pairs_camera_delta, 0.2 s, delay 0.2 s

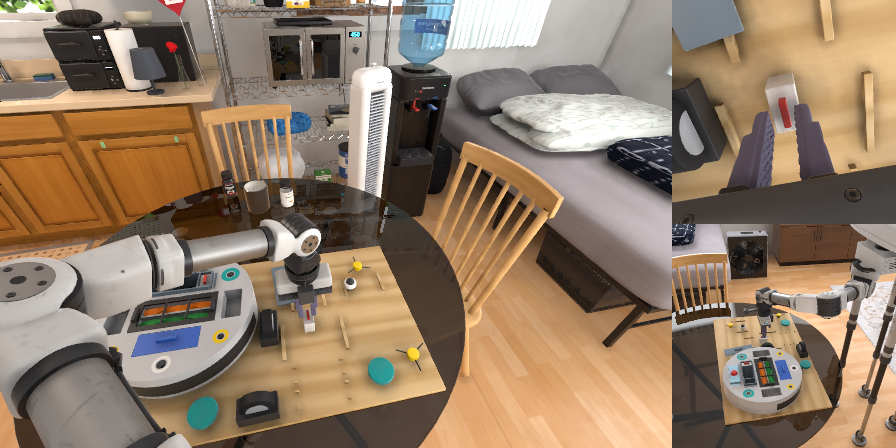R -66 196 711, 1 79 61, 98 -13 16, 18. Base. Camera 656, 0 -79 -61

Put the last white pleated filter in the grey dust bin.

position x=+1 y=+8 z=+5 rotation rx=+0.1 ry=+0.0 rz=+0.0 | base forward=+0 left=+0 turn_left=+0.0
